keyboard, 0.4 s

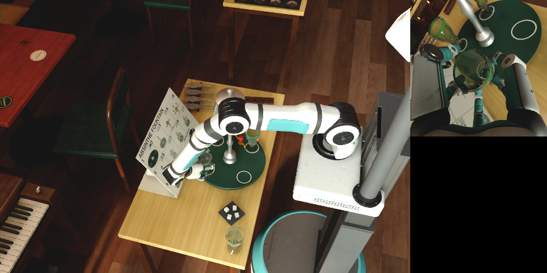R -81 1487 1036, 43 64 64, -35 77 -54, 74, tips 0 -65 147, 39 -11 150, 21 29 147, -21 28 147, -37 -11 149. Base. Camera 1609, -4 78 62, 100 5 0

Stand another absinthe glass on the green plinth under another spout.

> d9 f5 w27 q2 x1
